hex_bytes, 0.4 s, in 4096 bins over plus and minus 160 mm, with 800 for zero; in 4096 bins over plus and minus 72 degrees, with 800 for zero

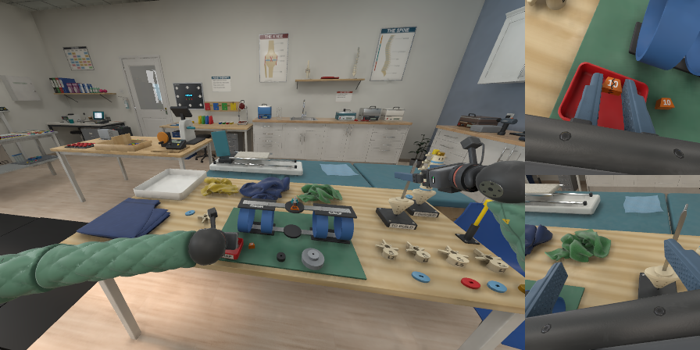R 500 222 524, -5 29 95, 98 -17 10, 110. L -130 466 490, 4 62 79, 100 0 -4, 23. Base. Camera 538, 0 41 91, 100 0 0

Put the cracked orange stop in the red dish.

8008008008008008000006EC8028C9800800800D64800800800
